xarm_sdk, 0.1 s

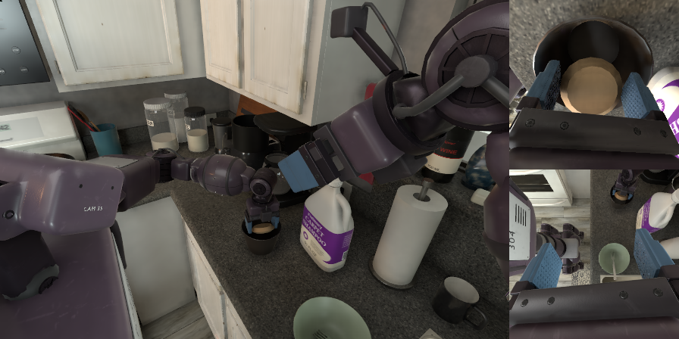R 389 -90 558, 0 73 -68, 98 12 13, 94. L 544 268 95, 1 4 -100, 96 -27 0, 78. Camera 174 -280 700, 45 73 -51, 85 -52 1
right.set_servo_cartesian([389.3, -90.3, 557.7, 169.2, -46.2, 105.0])
right.set_gripper_position(850)
left.set_servo_cartesian([543.5, 267.9, 95.4, -179.9, -2.1, 74.5])
left.set_gripper_position(706)

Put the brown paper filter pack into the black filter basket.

right.set_servo_cartesian([389.4, -90.4, 557.7, 169.2, -46.2, 105.0])
left.set_servo_cartesian([543.6, 268.2, 73.4, -180.2, -0.5, 74.5])
left.set_gripper_position(682)
